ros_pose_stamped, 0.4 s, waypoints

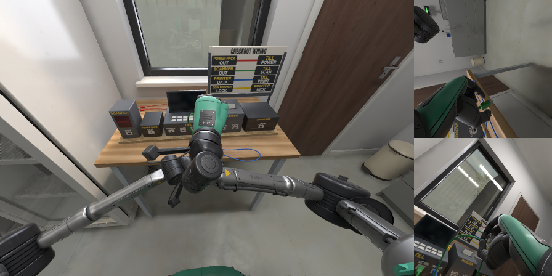R 499 -46 1074, 82 -18 -54, 53 -11 84, 0, tips 18 39 107, 20 51 109, 7 45 63, -10 43 56, -22 42 51. L 474 -72 831, 74 -18 -65, 32 94 10, 17, tips 15 -25 124, 16 -70 126, 6 -44 74, -10 -40 66, -21 -40 59. Base. Head -6 34. Camera 148 -9 1292, 74 -8 -67, -10 -99 1
right_pose: {position: {x: 0.4989, y: -0.0461, z: 1.0736}, orientation: {x: 0.682, y: 0.552, z: 0.302, w: 0.374}}
right_gripper: {position: 0.0000}
right_thumb: {thumb_x: 0.0179, thumb_y: 0.0389, thumb_z: 0.1068}
right_index: {index_x: 0.0198, index_y: 0.0515, index_z: 0.1085}
right_middle: {middle_x: 0.0067, middle_y: 0.0448, middle_z: 0.0628}
right_ring: {ring_x: -0.0103, ring_y: 0.0431, ring_z: 0.0560}
right_little: {little_x: -0.0219, little_y: 0.0416, little_z: 0.0506}
left_pose: {position: {x: 0.4738, y: -0.0723, z: 0.8306}, orientation: {x: 0.168, y: 0.893, z: -0.021, w: 0.417}}
left_gripper: {position: 0.0169}
left_thumb: {thumb_x: 0.0146, thumb_y: -0.0249, thumb_z: 0.1238}
left_index: {index_x: 0.0156, index_y: -0.0699, index_z: 0.1255}
left_middle: {middle_x: 0.0064, middle_y: -0.0437, middle_z: 0.0744}
left_ring: {ring_x: -0.0100, ring_y: -0.0402, ring_z: 0.0659}
left_little: {little_x: -0.0213, little_y: -0.0395, little_z: 0.0594}
base: {forward: 0.0000, left: 0.0000, turn_left: 0.000}
head: {pan: -0.100, tilt: 0.601}

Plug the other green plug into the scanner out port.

right_pose: {position: {x: 0.4987, y: -0.0458, z: 1.0735}, orientation: {x: 0.681, y: 0.552, z: 0.302, w: 0.374}}
right_thumb: {thumb_x: 0.0185, thumb_y: 0.0492, thumb_z: 0.1008}
right_index: {index_x: 0.0211, index_y: 0.0415, index_z: 0.1014}
right_middle: {middle_x: 0.0067, middle_y: 0.0446, middle_z: 0.0631}
right_ring: {ring_x: -0.0104, ring_y: 0.0434, ring_z: 0.0560}
right_little: {little_x: -0.0215, little_y: 0.0414, little_z: 0.0509}
left_pose: {position: {x: 0.4773, y: -0.0737, z: 0.8313}, orientation: {x: 0.168, y: 0.893, z: -0.022, w: 0.417}}
left_gripper: {position: 0.0120}
left_thumb: {thumb_x: 0.0146, thumb_y: -0.0279, thumb_z: 0.1248}
left_index: {index_x: 0.0150, index_y: -0.0639, index_z: 0.1256}
left_middle: {middle_x: 0.0064, middle_y: -0.0438, middle_z: 0.0746}
left_ring: {ring_x: -0.0101, ring_y: -0.0404, ring_z: 0.0660}
left_little: {little_x: -0.0210, little_y: -0.0395, little_z: 0.0594}
base: {forward: 0.0001, left: 0.0000, turn_left: 0.000}
